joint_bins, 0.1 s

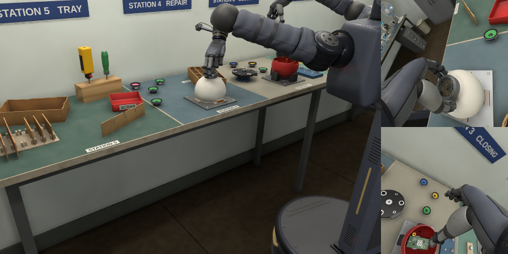R joints 100 13 -69 79 61 -98 60, 611 -7 278, 0 0 -100, 100 0 0, 96, tips 15 -12 123, 21 106 124, 4 106 125, -13 107 122, -28 104 102. L joints 122 56 -127 95 99 -115 167, 449 428 125, 0 0 -100, 72 -69 0, 64, tips 14 -7 125, 24 -86 125, 6 -86 126, -10 -41 57, -22 -40 52. Torso joints 578. Base. Camera -714 1049 522, 82 -37 -45, -41 -91 1

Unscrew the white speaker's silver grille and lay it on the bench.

128 128 128 128 128 128 128 255 128 128 128 128 128 128 128 128 128 128 128 128 128 128 128 129 129 128 132 125 128 124 174 128 128 128 128 128 128 128 128 128 128 129 128 127 128 127 128 128 128 128
